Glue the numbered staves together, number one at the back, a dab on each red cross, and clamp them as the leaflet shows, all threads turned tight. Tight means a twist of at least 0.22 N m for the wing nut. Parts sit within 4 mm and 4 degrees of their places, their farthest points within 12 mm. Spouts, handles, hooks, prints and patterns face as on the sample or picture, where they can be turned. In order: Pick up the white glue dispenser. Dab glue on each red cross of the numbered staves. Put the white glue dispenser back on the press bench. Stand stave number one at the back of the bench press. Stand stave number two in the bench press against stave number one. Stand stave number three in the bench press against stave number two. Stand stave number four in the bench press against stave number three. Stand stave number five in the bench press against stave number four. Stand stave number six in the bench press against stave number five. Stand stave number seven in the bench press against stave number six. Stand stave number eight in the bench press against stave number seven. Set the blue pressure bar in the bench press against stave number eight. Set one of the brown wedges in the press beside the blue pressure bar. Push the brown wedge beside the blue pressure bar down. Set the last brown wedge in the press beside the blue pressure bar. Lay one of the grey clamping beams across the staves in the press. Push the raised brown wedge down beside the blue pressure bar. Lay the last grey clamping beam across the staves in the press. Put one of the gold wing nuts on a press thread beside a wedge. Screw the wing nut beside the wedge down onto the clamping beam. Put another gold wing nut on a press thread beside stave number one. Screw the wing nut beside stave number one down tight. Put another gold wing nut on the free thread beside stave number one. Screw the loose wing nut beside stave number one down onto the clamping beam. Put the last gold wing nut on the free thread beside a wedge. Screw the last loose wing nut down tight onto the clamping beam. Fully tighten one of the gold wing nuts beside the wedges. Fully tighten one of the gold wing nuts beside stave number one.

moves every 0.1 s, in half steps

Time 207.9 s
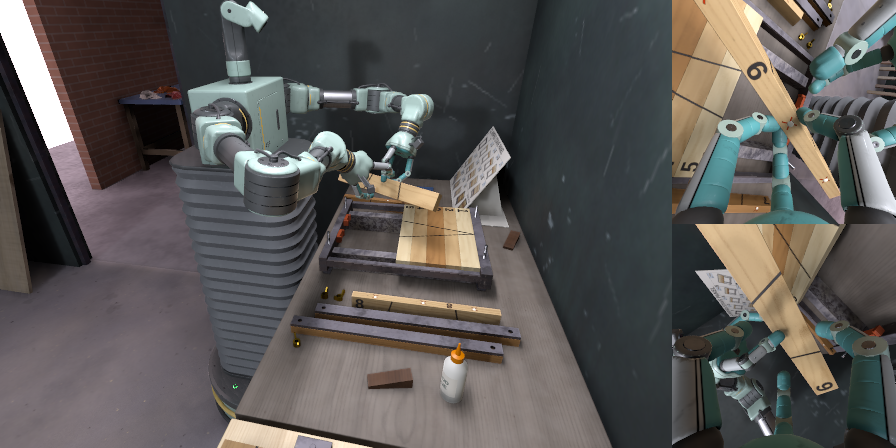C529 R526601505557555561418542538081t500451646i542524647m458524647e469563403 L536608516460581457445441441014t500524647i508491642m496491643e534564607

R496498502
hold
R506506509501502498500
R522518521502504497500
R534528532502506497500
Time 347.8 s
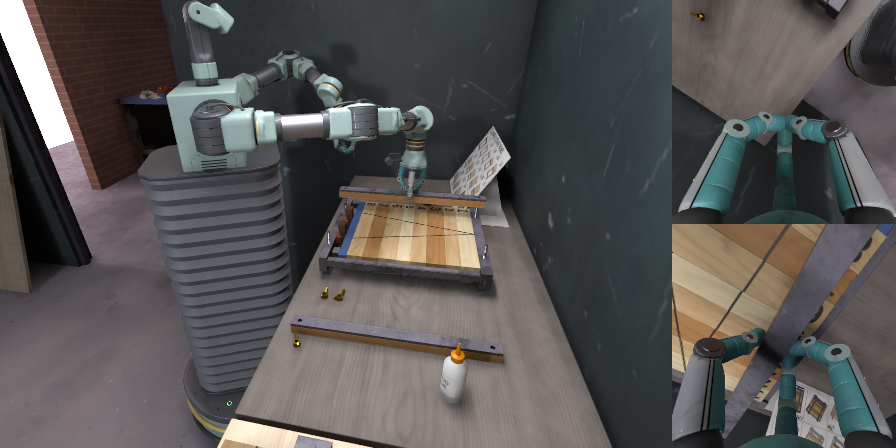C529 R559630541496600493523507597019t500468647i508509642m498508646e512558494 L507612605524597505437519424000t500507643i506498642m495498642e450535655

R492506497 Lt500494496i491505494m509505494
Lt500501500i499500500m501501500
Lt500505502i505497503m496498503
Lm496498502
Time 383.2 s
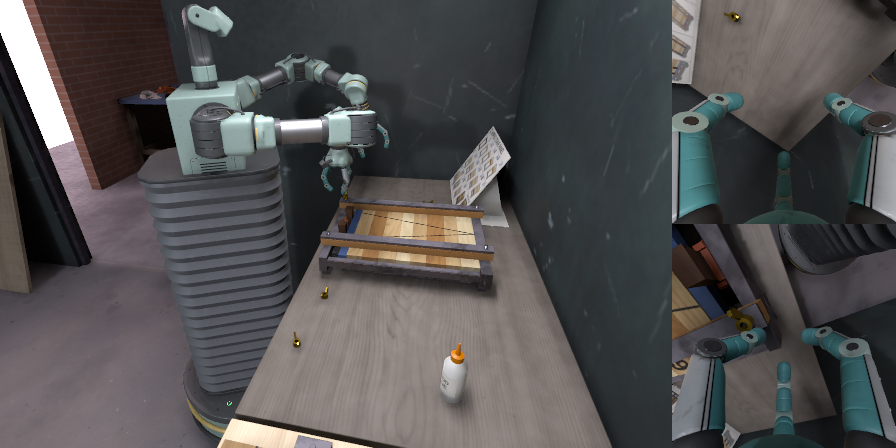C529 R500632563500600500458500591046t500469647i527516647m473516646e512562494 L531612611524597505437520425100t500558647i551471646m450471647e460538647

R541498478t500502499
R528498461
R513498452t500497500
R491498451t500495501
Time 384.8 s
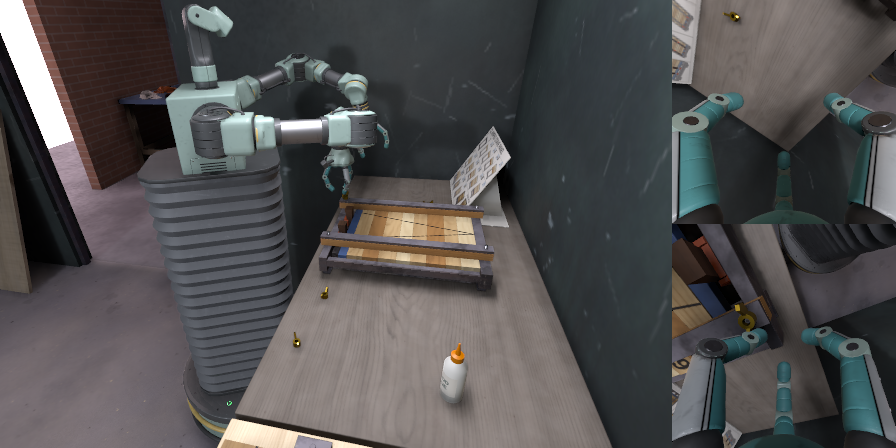C529 R501632563500600500459500591045t500471647i527516647m473516646e512562494 L531612611524597505437519425100t500558647i551471646m450471647e460538647

R535498466
R517498456t500498500
R501498451t500496500
R480498456t500495501
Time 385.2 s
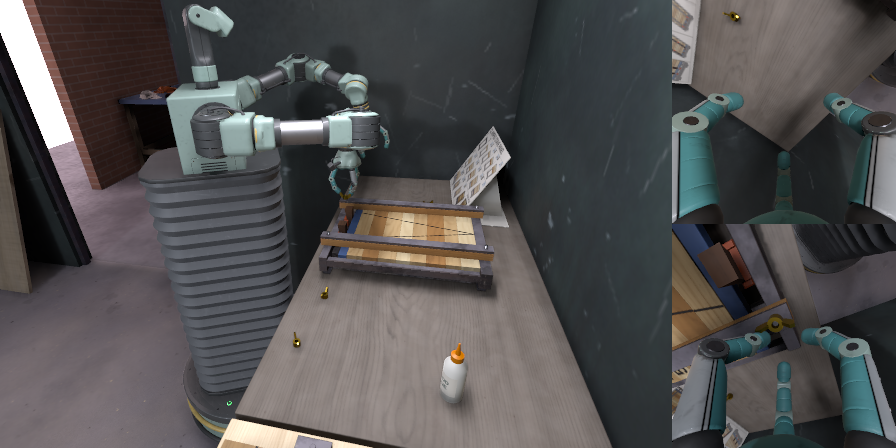C529 R506632556500600500458500591043t500474645i527516647m473516646e514561487 L531612611524597505437519425100t500558647i551471646m450471647e460538647

R466498465t500494501
R455500484t500495501
R453500500t500496501
R459498519
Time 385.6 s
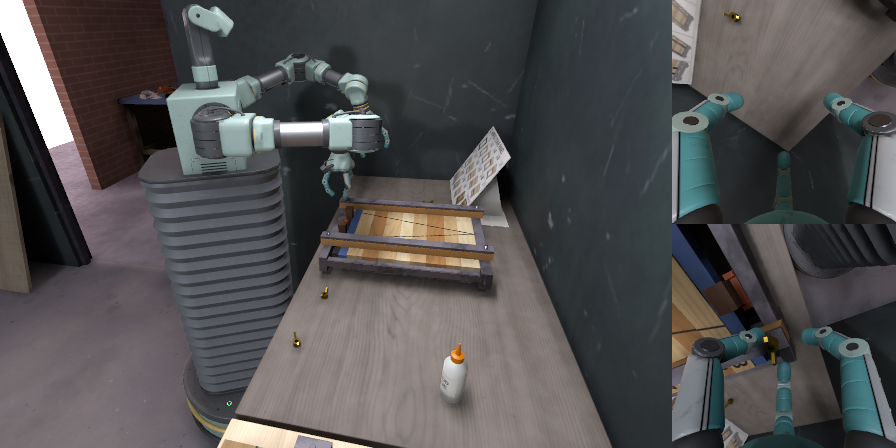C529 R499632552500600500458500591048t500467647i527516647m473516646e514562485 L531612611524597505437520425100t500558647i551471646m450471647e460538648

R469498532t500501500
R486498539
R502498541t500504500
R520498537t500505499
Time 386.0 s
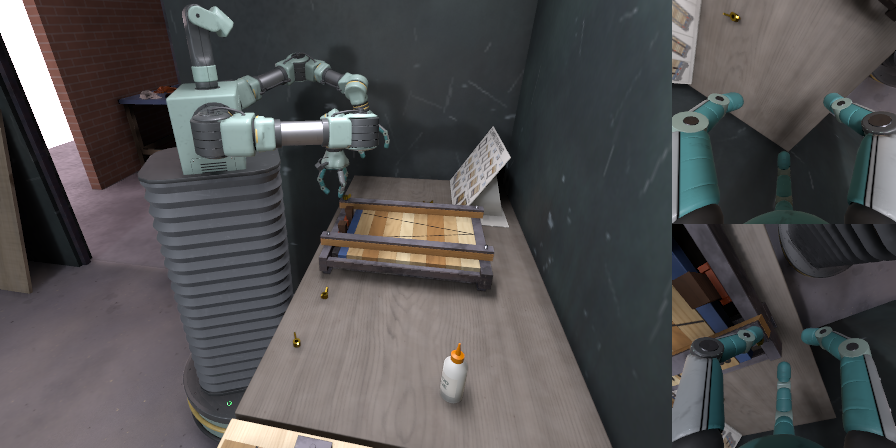C529 R496633559500600500458500591049t500464647i527516647m473516646e513563492 L531612611524597505437520425100t500558647i551471646m450471647e460538647

R533498526t500506499
R543498509t500505499
R544496490
R538498471t500501500
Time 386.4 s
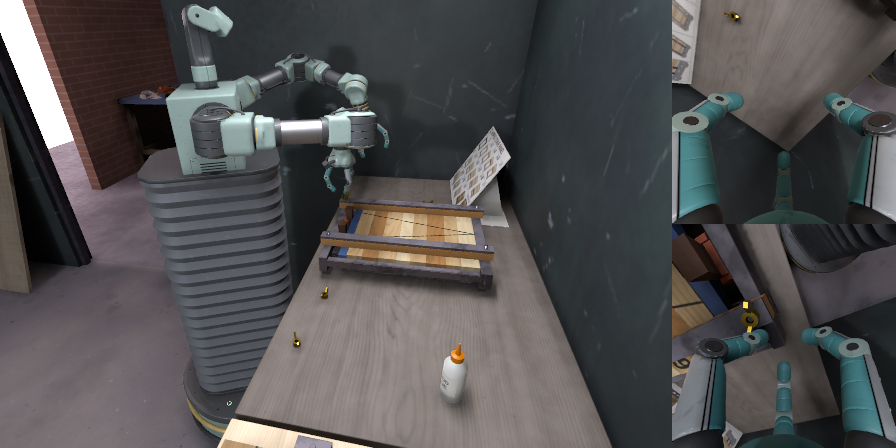C529 R503633562500600500458500591044t500472646i527516647m473516646e513562493 L531612612524597505437519424100t500558647i551471646m450471647e460538647

R525498459
R504498454t500497501
R489498457t500496501
R490500466t500495501
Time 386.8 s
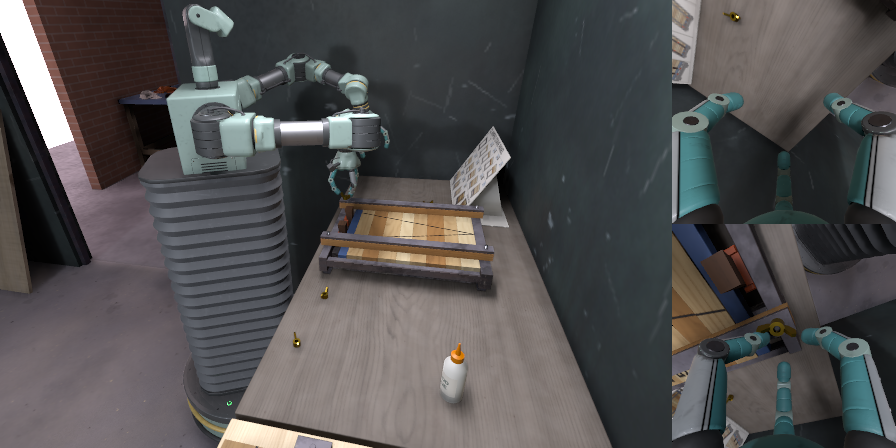C529 R505633555500600500458500591044t500473646i527516647m473516646e514562486 L531612611524597505437519425100t500558647i551471646m450471647e460538647

R499502477t500495501
Rt500496501
Rt500497500
R500498497t500500499
Rt500501500
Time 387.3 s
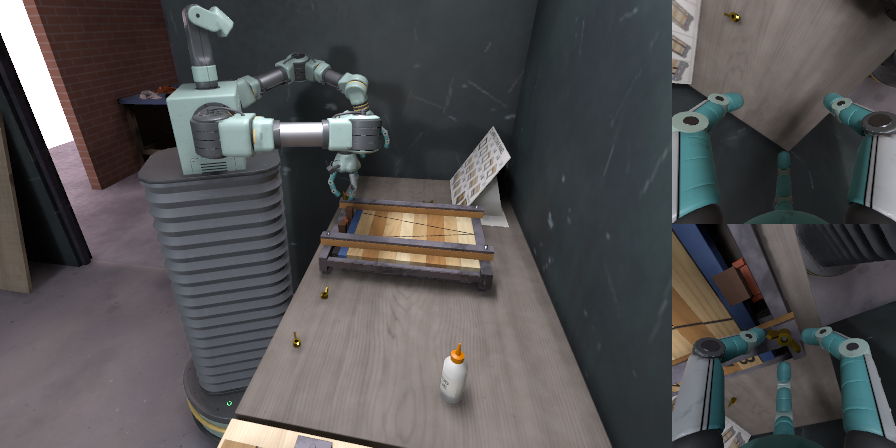C529 R506633552500600500458500591047t500468646i527516647m473516646e514562483 L531612611524597505437520425100t500558647i551471646m450471647e460538648

hold
R497492498t500501500
R497482498
R497466498
R498450499e500464500
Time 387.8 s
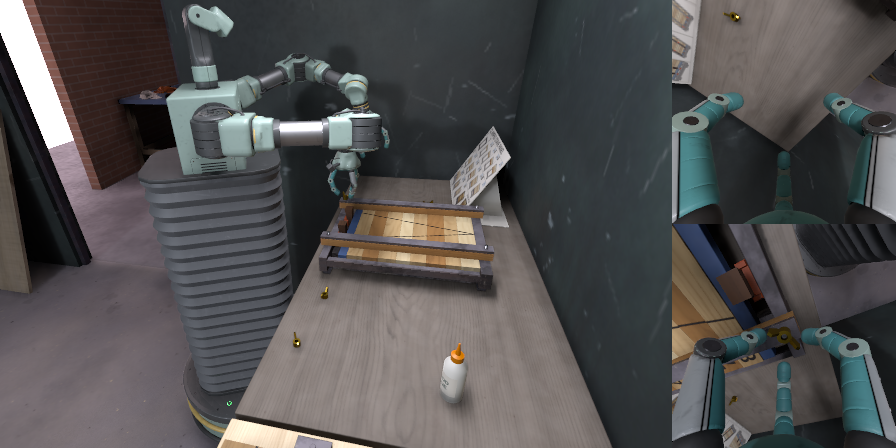C529 R506631552500600500458500591046t500469646i527516647m473516646e514560483 L531612611524597505437519425100t500558647i551471646m450471647e460538648

R498450499e500462500 Le505498496
R498468499
R498490496
hold
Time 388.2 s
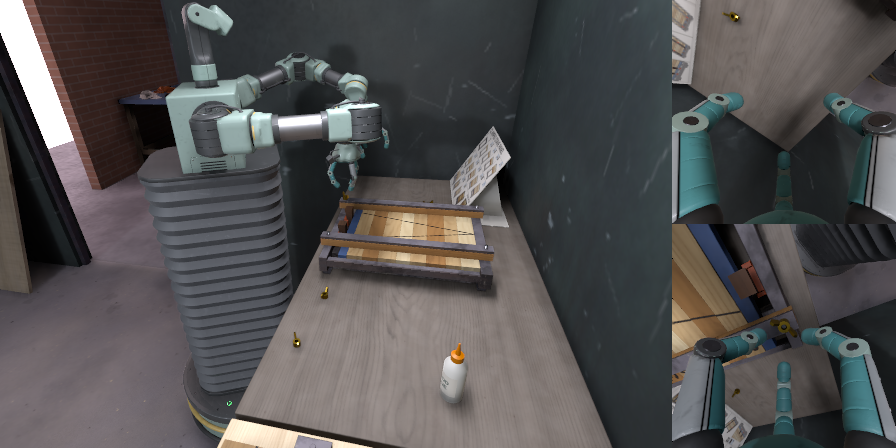C529 R505625552500600500458500591046t500469646i527516647m473516646e514555483 L531612611524597505437519425100t500558647i551471646m450471647e460537647

hold
R487484453500468500500t500504500i496498500m503498500
R477472409500438500500t500505500i496497500m504498500
R469468376500418500500i496497500m504498500
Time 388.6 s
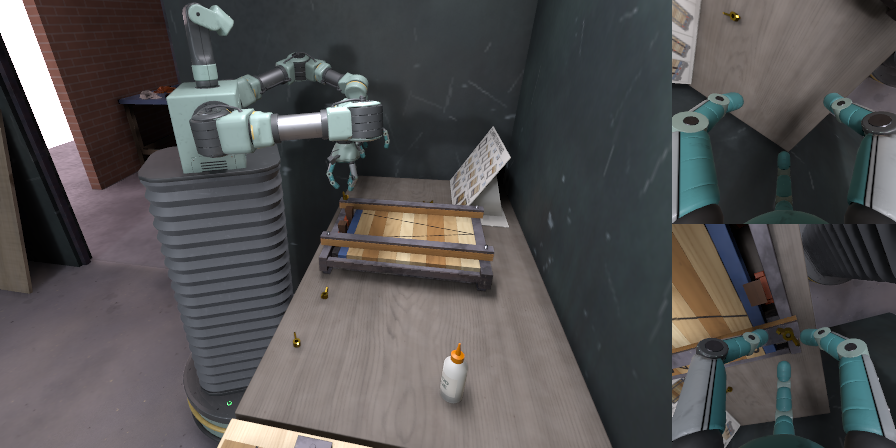C529 R504622545500600500443500582041t500472646i524514647m475514646e514552476 L531612612524597505437519424100t500558647i551471646m450471647e460537647

R468478370500416500500t500505500i496497500m504498500
R478486375500416500500m504498500
R492490383500416500500t500510497i487493495m512493495
R513494391499414502500t500501500i499500500m502499500
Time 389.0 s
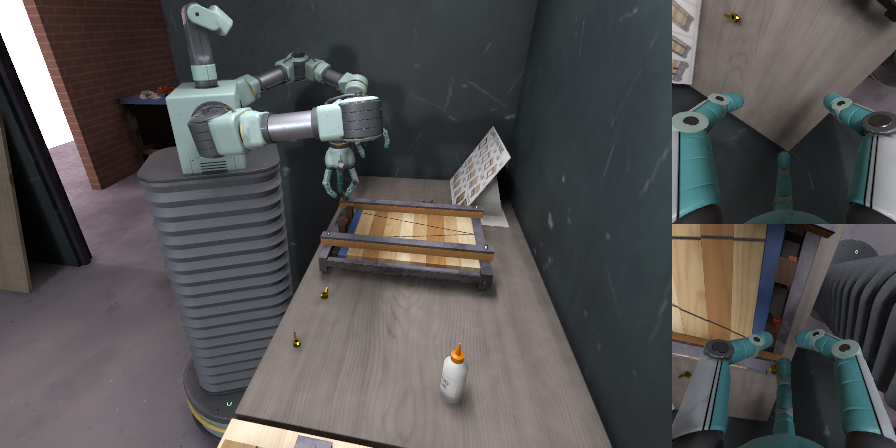C529 R500619522501600501408500540028t500478646i519511646m481511646e510546453 L531611611524597505437520425100t500558647i551471646m450471647e460537647

R529498392497414500500i501501501
R539502389498416499500
R537506378498416499500
R529510368500418500500
